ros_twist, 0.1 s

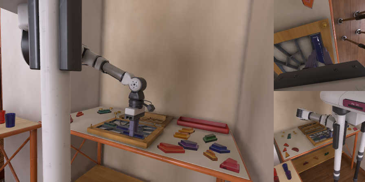R 541 -180 37, -1 3 -100, -98 19 2, 24. Base. Camera -113 -375 297, 96 28 -10, 29 -96 6

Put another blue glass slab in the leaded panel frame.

twist: {linear: {x: -0.023, y: -0.075, z: 0.101}, angular: {x: -0.01, y: 0.00, z: 0.05}}
gripper: {position: 0.024}
cmd_vel: {linear: {x: 0.004, y: -0.001}, angular: {z: 0.00}}
